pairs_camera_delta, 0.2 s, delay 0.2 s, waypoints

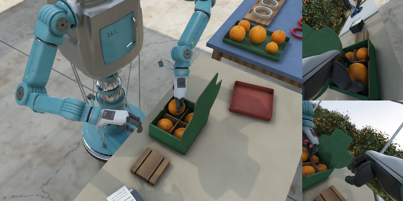R -59 101 985, 57 53 62, 80 -20 -56, 20, tips 15 30 124, 24 64 125, 6 64 125. L 113 18 1204, 0 66 76, -5 -75 65, 42, tips 15 -8 124, 15 -85 125, 6 -45 63. Base. Camera 1812, 1 -66 -75

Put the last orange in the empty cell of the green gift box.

R: position x=+0 y=+0 z=+0 grip=-1 thumb thumb_x=+0 thumb_y=+1 thumb_z=+0 index index_x=+0 index_y=+0 index_z=+0 middle middle_x=+0 middle_y=+0 middle_z=+0 | L: position x=+0 y=+22 z=+26 rotation rx=-0.6 ry=-0.3 rz=-0.3 grip=-14 thumb thumb_x=+1 thumb_y=-13 thumb_z=-1 index index_x=+1 index_y=+11 index_z=+0 middle middle_x=+0 middle_y=+0 middle_z=+0 | base forward=+0 left=+0 turn_left=+0.0
